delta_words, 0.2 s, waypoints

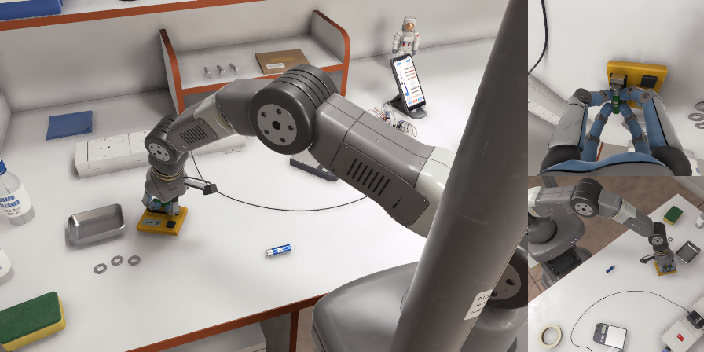R -219 620 661, -24 92 30, -82 -3 -58, 17, tips 0 -15 122, 15 0 122, 0 15 123, -15 0 123. Camera 662, -1 64 77, 100 1 0

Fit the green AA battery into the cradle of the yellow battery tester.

R left 2 down 3 away 1 tipnear 1 tipright 5 close 15t500508496i486500493m500484492r515500492
